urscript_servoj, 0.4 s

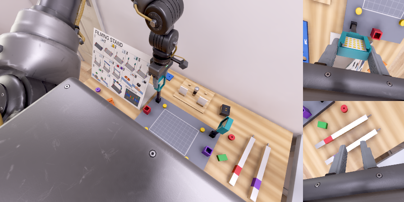R joints 100 75 -103 122 -59 10 -108, 438 -354 183, 18 44 -88, 92 -38 0, 28. L joints 117 31 -125 126 -60 7 -91, 432 233 180, 0 0 -100, -100 1 0, 55. Torso joints 713. Base. Camera 105 40 633, 41 30 -86, 59 -81 0
servoj([1.7451, 1.3168, -1.8020, 2.1354, -1.0216, 0.1735, -1.8905]) # right
rq_move(191) # right
servoj([2.0439, 0.5429, -2.1888, 2.2078, -1.0523, 0.1235, -1.5819]) # left
rq_move(127) # left
set_torso([0.713])
set_base([0.000, 0.000, 0.0000])

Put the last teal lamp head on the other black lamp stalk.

servoj([2.0149, 0.5454, -2.1942, 2.2043, -1.0426, 0.0883, -1.5884]) # left
rq_move(150) # left
